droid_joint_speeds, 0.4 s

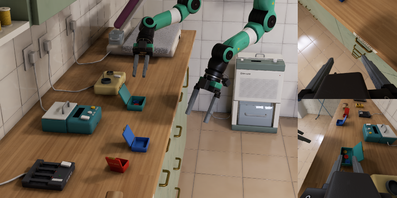R joints 5 -9 90 49 -49 -68, 362 -93 111, 62 52 -59, 64 -77 0, 28. L joints 0 -8 85 0 -48 0, 330 199 24, 48 0 -88, 0 -100 0, 80. Torso joints 512. Base. Camera 1423 1214 749, -59 -70 -41, -76 65 -1

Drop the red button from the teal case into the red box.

[-0.34, 0.32, -0.44, -0.21, 0.27, 0.28, 0.66, 0.00, 0.00, 0.00, 0.00, 0.00, 0.00, 0.00, 0.000, 0.000, 0.000, 0.000]
